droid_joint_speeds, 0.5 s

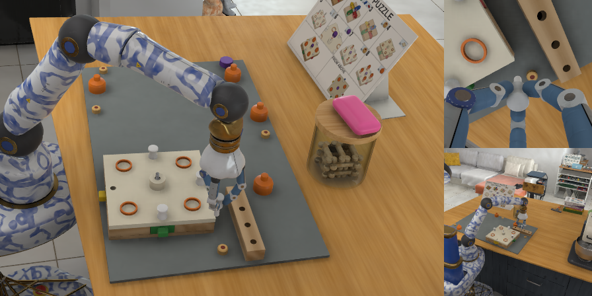R joints 32 25 -14 76 6 79 22, 432 -331 129, 1 -1 -100, 38 -92 1, 14, tips 0 -15 146, 12 7 147, -14 8 146. Torso joints 432. Base. Camera 17 -1304 1152, 30 71 -64, 94 -32 9

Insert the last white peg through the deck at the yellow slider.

[-0.13, -0.74, -0.02, 0.97, -0.17, -0.25, 0.11, 1.00, 0.000, 0.000, 0.000, 0.000, -0.002, -0.002, 0.002, -0.002, 0.000, 0.000, 0.000, 0.000, 0.000]
